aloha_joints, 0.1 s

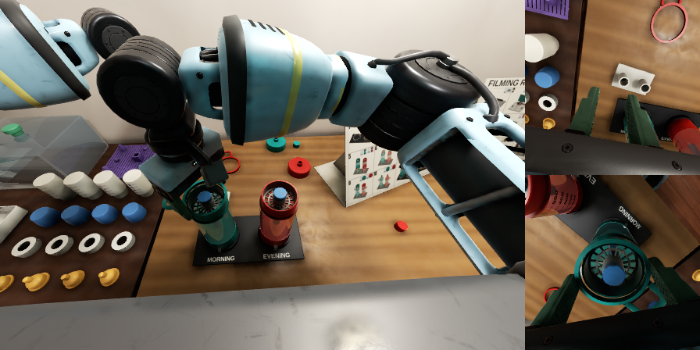R joints 122 -3 -83 94 99 -97 43, 368 99 230, -1 -1 -100, -82 57 0, 85. L joints 129 39 -97 91 102 -93 -129, 540 217 231, 0 0 -100, -1 -100 0, 33. Torso joints 434. Base. Camera 175 -4 519, 63 -4 -77, -6 -100 0
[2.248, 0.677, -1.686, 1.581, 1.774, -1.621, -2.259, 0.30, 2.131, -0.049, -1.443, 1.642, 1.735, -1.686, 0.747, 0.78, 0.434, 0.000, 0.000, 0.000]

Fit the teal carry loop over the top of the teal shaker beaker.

[2.248, 0.677, -1.686, 1.580, 1.774, -1.621, -2.259, 0.30, 2.109, -0.048, -1.462, 1.652, 1.712, -1.669, 0.751, 0.69, 0.434, 0.000, 0.000, 0.000]
